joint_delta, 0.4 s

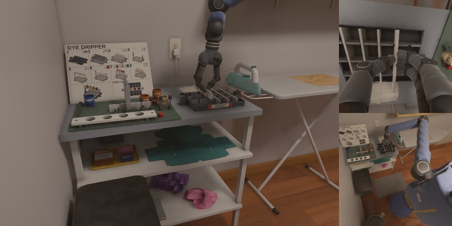R joints 85 127 -118 96 -53 1 63, 74 -941 88, 9 -2 -100, 99 -9 9, 0, tips 0 -11 176, 15 12 177, -15 12 178. Torso joints 922. Base. Camera 619 -34 402, -34 -86 -39, -93 37 0

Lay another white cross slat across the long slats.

R502498494496504501498500t500520489i500484493m500482492 B500500500
